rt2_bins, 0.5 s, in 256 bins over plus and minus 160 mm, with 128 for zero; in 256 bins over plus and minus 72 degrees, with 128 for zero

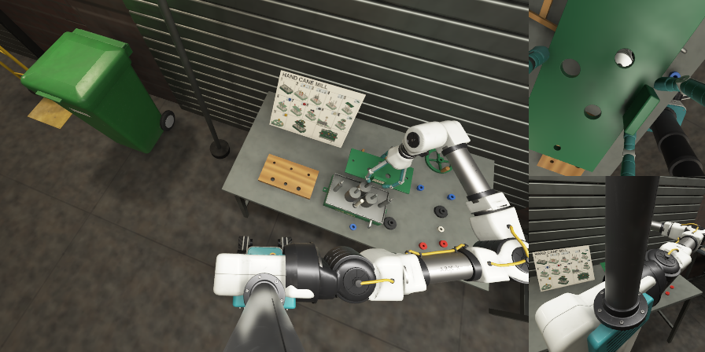R 391 -459 262, -2 1 -100, -94 34 2, 108, tips 0 -86 199, 31 37 201, -29 37 201. Base. Camera 34 -12 1146, 36 2 -93, 3 -100 -1

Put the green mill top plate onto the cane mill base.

0 94 141 121 128 128 128 120 128 128 128 128 128 128 128 128 128 128 128 128
